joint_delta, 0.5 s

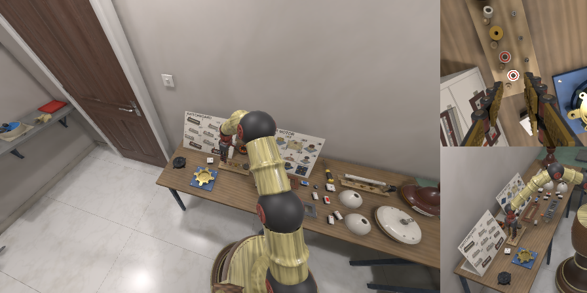R joints -17 46 8 84 0 42 -46, 676 205 94, 0 0 -100, -89 45 0, 32. Torso joints 271. Base. Camera 57 200 958, 64 4 -77, 7 -100 0

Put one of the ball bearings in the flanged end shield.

R502524512491500474499500 B500500500
